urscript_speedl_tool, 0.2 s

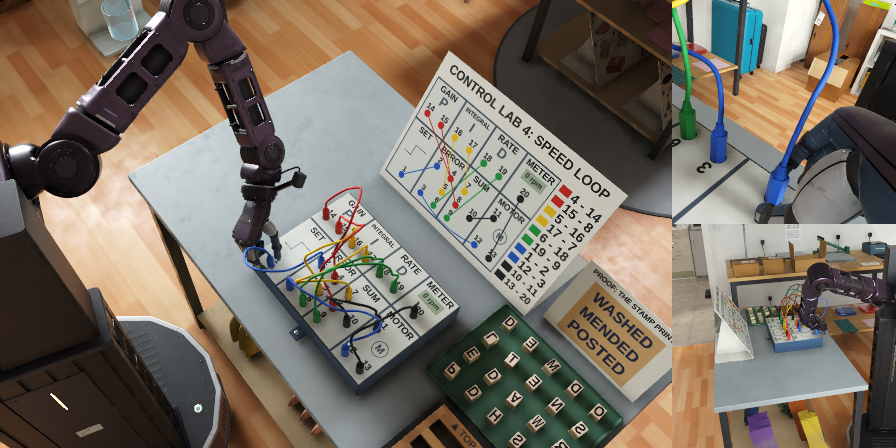R -114 1100 614, 34 87 -36, -60 -10 -80, 13, tips 13 21 104, 13 58 106, 5 36 62, -8 34 55, -18 33 49. Base. Camera 1170, 1 85 53, 100 -1 0

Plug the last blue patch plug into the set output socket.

speedl(in_tool([0.002, 0.000, -0.025, 0.00, 0.00, 0.00]), a=5)
rq_move(215)
set_thumb([0.000, 0.000, 0.000])
set_index([0.000, 0.000, 0.000])
set_middle([0.000, 0.000, 0.000])
set_ring([0.000, 0.000, 0.000])
set_little([0.000, 0.000, 0.000])
set_base([0.000, 0.000, 0.00])
